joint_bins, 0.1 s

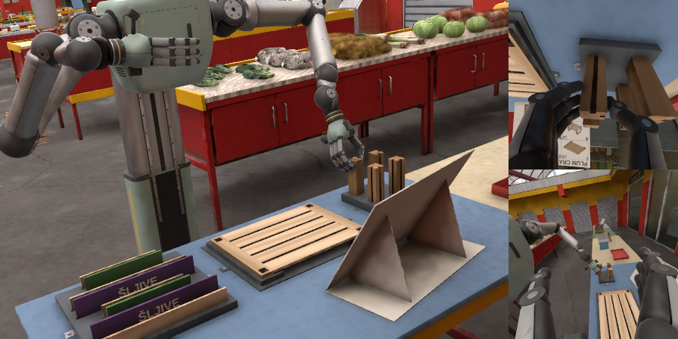R joints 22 47 12 129 -68 38 168, 408 -125 559, 4 100 -8, 100 -4 -8, 126, tips 0 -75 145, 23 74 147, 0 74 147, -23 74 147. L joints 23 88 -69 118 -13 -27 3, 436 425 108, 53 -4 -85, 6 100 -1, 29, tips 0 24 144, 23 -23 146, 0 -23 147, -23 -22 146. Torso joints 910. Base. Camera 1643 -779 722, -78 53 -34, 59 80 -10

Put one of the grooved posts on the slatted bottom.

128 128 128 128 128 128 128 255 128 128 128 128 128 128 128 128 128 128 128 128 130 133 131 134 122 128 133 30 128 129 129 128 128 128 128 128 128 128 128 128 128 128 128 128
